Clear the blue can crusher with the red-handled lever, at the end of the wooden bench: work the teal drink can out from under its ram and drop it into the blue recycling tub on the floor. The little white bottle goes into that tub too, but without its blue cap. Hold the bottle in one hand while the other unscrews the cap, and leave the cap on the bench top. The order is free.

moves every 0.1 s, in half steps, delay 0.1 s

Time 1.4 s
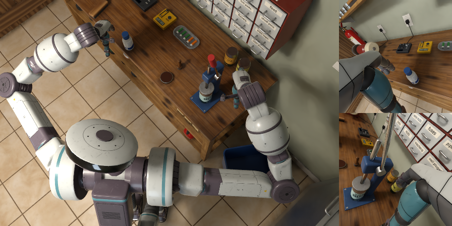C571 R560807376500600501506499600119t521486652i530630654m506630655e603828275 L412815450500600500493500400119t522514652i530370654m506370654e308803386

hold
R500502500 L500502500
Re498498496 Le498496498
Re498496494 Le498490494
Re496494492 Le496486492
R500502500e494494488 L500504500e496486492
Re494490486 Le494482490
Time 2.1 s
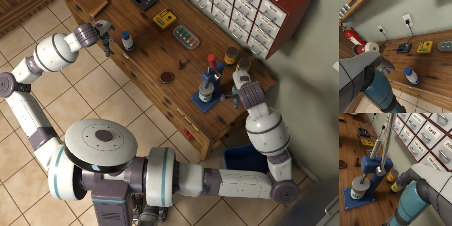C571 R560808376500600501506499600119t521486652i530630654m506630655e603827274 L412815450499600500494500400119t522514652i530370654m506370654e308801385

Re494490486 Le494478490
Re494492486 Le494480490
Re492492488 Le496480490
R500500498e492492486 L500500498e496478490
Re492490488 L500498500e496478490
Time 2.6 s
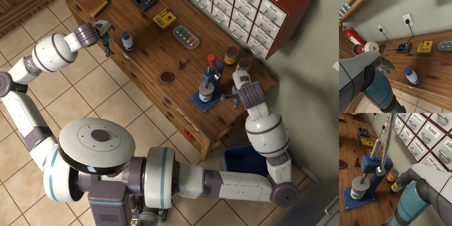C571 R560808376500600501506499600119t521486652i530630654m506630655e601824271 L412815450499600500494500400119t522514652i530370654m506370654e306795382

Re494492490 Le496484492
R500498500e496494494 L500498500e498488494
Re498496496 Le498492494
hold
hold
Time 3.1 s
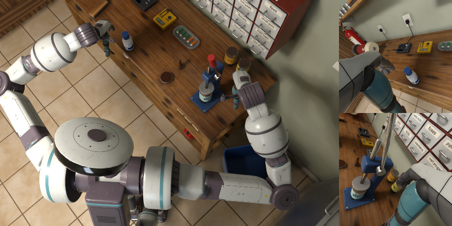C571 R560807376500600501506499600119t521486652i530630654m506630655e599822268 L412815450500600500493500400119t522514652i530370654m506370654e306791381

L500500500
hold
hold
R496498494492502512500t500502501i500498501m500498500 Lt500498501i500502501m500502500
R492496486484506524500t500505501i500494501m500494500 Lt500495501i500506501m500506500
R492494478475510535500t500508501i500494501m500491500 Lt500492501i500508501m500509500
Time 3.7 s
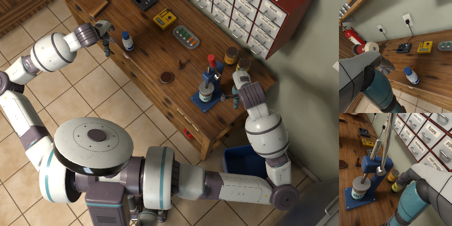C571 R559807376497600499506501600119t521487652i530629654m506630654e600822268 L412815450500600500494500400119t522513652i530371654m506370654e306791381

R491494472471512545500t500507501i500495500m500495500 Lt500490501i500509500m500511500
R487494470467512551500t500505500i500496500m500495500 Lt500489500i500510500m500511500
R485496470463510553500t500504501i500498500m500499500 Lt499489500i500510500m500511500
R483496470463510553500t500512501i500493501m500495500 Lt499489500i500510500m500511500
R481496472463508553500t499500500i500501500m500499500 Lt500498500i500499500m500501500
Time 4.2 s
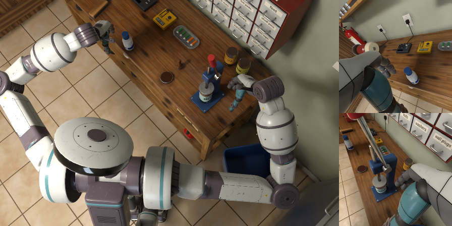C571 R555806368462590479510527596104t522496653i530620655m506621654e600822269 L412815450500600500494500400095t522499653i530385655m506384654e306791381

R479498472461506553500t500505500i500497500m500498500 Lt501490500i500505500m500503500
R479500472461506555500t500494499i500502499m500501500 Lt500501500i500501500
R477500474461504555500 Lt500497500i500504500m500505500
R477500474461502553500e488528480 Lt500499500i500504500m500504500
R475500473459500553500 Lt500486500i500508500m500503500
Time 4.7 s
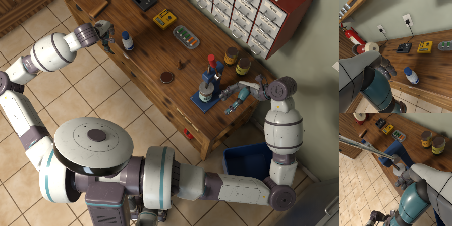C571 R547803359422544456491561579100t521499654i530619655m506619654e597828267 L412815450500600500494500400078t521491654i530392655m506393654e306791381

R473500475459498553500 Lt500501500i500499500m500501500
R473502475461494553500 Lt500501500i500500499m500501500
R473502475461494553500 Li500499500
R470502477461492553500e479536472 Li500501500
R470500477461488553500
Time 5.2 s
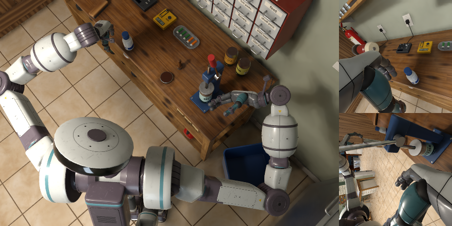C571 R539801352416486448456572553102t521497653i530619654m506620654e593838261 L412815450500600500493500400072t521488654i530396654m506396655e306791381

R470500477461486553500
R468500479463484551500
R468500479463482551500e473536473
R470500479465480551500e473534471
R470500481465478551500e471538473
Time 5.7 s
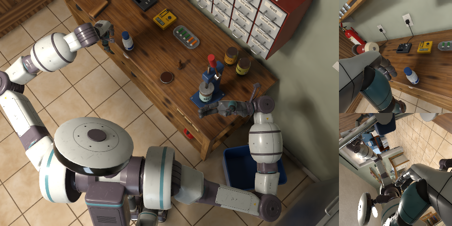C571 R532798347443433452419554522102t521497653i530619654m506620654e586848254 L412815450499600500494500400072t521488654i530396655m506396655e306791381

R468500481467476551500e468542477
R468500483469474551500e466542479
R470500483469472549500
R472500485471470549500
R472502485473468549500e458546487
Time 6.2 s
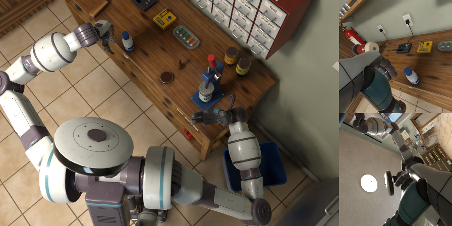C571 R527796343491405469401512490102t521497653i530619654m506620654e577858248 L412815450499600500494500400072t521488654i530396655m506396655e306791381

R472506489475468549500e456548491
R474510493477466550500e450552495
R478516498481464552500e442558503
R478520502485464552500e438562509
R480528510489464550500e432566517
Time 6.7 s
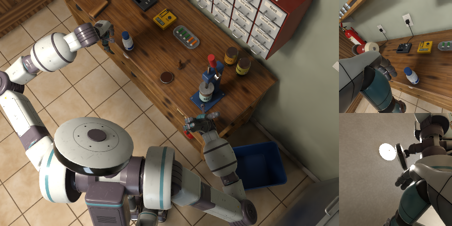C571 R523799342543410496415462462102t521497653i530619654m506620654e564873247 L412815450499600500494500400072t521488654i530396655m506396655e306791381

R484534516493462550500e426566522
R488542522499462550500e421562528
R489548526501462552500e419558532
R491554532505462552500e419556534
R491558536509464552500e421552534
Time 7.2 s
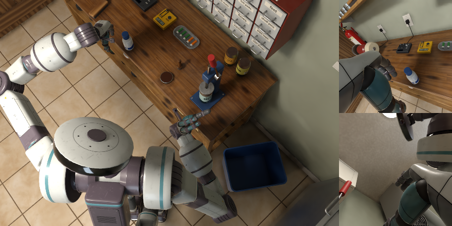C571 R521810348576439521459429442102t521497653i530619654m506620654e544889253 L412815450499600500494500400072t521488654i530396655m506396655e306791381

R493562538511464552500e421544536
R493566540513464554500e402544520 L502502502
R493568540515466554500e358548497 L506512518
R493570542517468554500e354540491 L509522536
R493572542519470554500e392526502 L515534556
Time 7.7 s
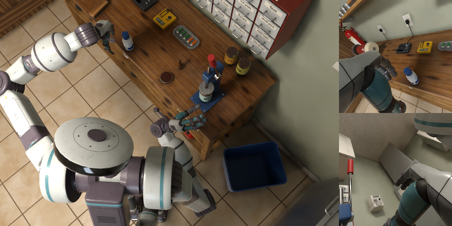C571 R520828359586475544516431429102t521497653i530619654m506620654e519902260 L413816452499600500494500400072t521488654i530396655m506396655e306791381

R495574542521472554500e430516515 L523542570
R495576544523474556500e448512515 L526550579500500500500
R493576542523476556500 L526552581
R491572540523478554500 L522548578502500498500
R493568536521482550500 L521546570
